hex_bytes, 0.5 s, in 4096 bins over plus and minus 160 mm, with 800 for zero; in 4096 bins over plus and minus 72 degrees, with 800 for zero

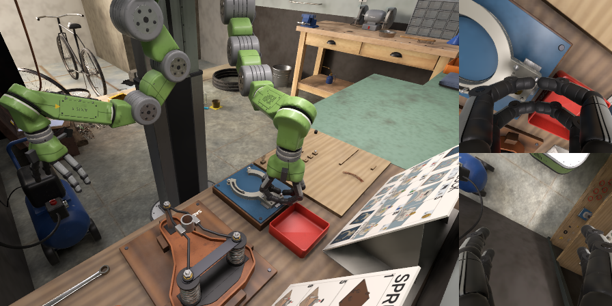R -502 520 584, 0 100 0, 96 0 -28, 126, tips 18 -74 147, 18 74 147, -18 74 147, -18 -74 147. L 146 513 505, 0 100 0, 95 0 -30, 2, tips 19 10 131, 18 -8 132, -18 -6 130, -18 6 130. Base. Camera 1365, 1 58 82, 100 -1 0

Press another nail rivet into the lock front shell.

8008008008008008000008008008008008008008008008008008008007F37FC84A800800800FFF800800800800800800800800800800800800800800800
